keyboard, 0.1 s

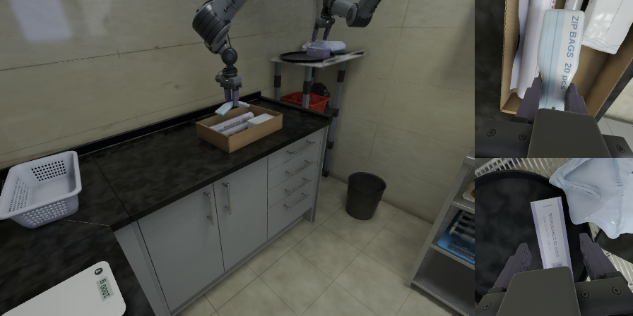R 512 184 1750, -12 95 29, 93 0 38, 76. L -46 376 1154, 0 100 0, 73 0 -69, 37. Base. Camera 1338, -3 51 86, 100 6 0

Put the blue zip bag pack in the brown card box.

R> a2 f8 w1 e1 L> x1
